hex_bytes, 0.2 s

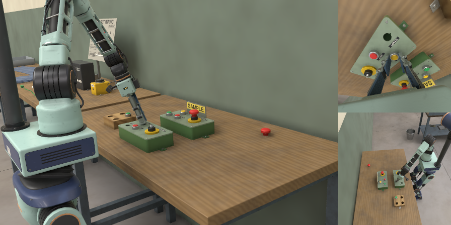R -144 439 1526, 33 95 0, 1 0 100, 28. Base. Camera 522, -2 27 96, 100 7 0

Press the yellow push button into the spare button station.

8008008007F07FC807ADD800800800
